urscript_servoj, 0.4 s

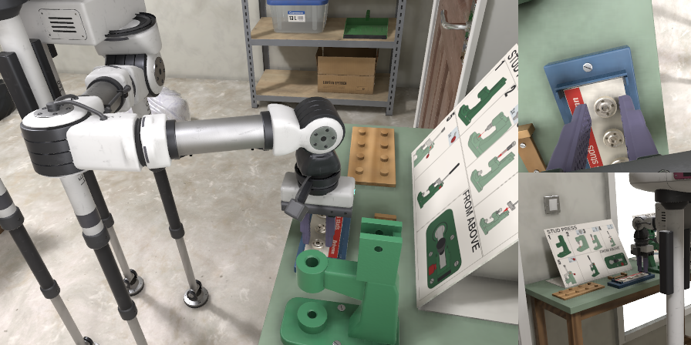R joints 80 99 -90 105 -81 87 -69, 679 -228 46, 1 0 -100, -100 -5 -1, 28. Torso joints 561. Camera 776 -755 596, -27 75 -60, 95 29 -8
servoj([1.4021, 1.7334, -1.5733, 1.8280, -1.4168, 1.5197, -1.1979])
rq_move(190)
set_torso([0.561])

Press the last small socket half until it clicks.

servoj([1.4018, 1.7333, -1.5732, 1.8273, -1.4154, 1.5203, -1.1980])
rq_move(252)
